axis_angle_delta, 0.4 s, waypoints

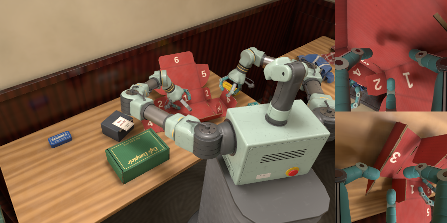R 563 -77 861, -6 41 -91, -14 90 41, 45, tips 0 -30 130, 27 16 133, -27 16 133. L 557 152 820, 2 -57 -82, 24 80 -55, 73, tips 0 44 146, 39 -23 147, -39 -23 147. Base. Camera -541 458 1796, 73 -14 -67, -18 -98 0

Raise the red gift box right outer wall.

right position: 0.4 -4.7 1.3; rotation: 0.99 0.17 0.00 9.7; gripper: 8.9; thumb: 0.0 -3.1 1.9; index: 1.5 0.9 1.3; middle: -1.5 0.9 1.4
left position: -0.4 -0.3 -1.4; rotation: -0.71 0.69 -0.13 1.9; gripper: 8.2; thumb: 0.0 1.4 0.2; index: -0.1 0.0 0.0; middle: 0.0 0.0 0.0
base: 0.0 0.0 0.0
